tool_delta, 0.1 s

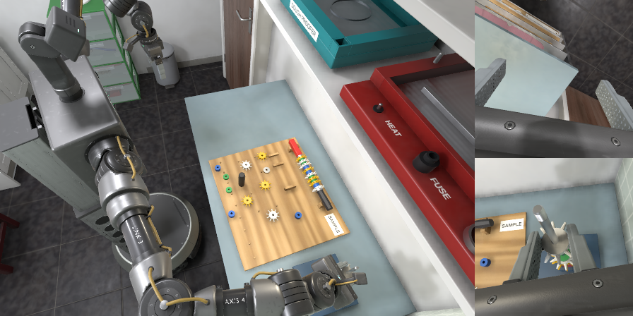R 312 771 132, 69 65 32, 42 0 -91, 31. L -320 683 887, 0 100 0, -54 0 84, 110. Base. Camera 1017, 1 83 55, 100 -1 0

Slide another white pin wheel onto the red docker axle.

R467500528500500500469 L500500500 B500500500
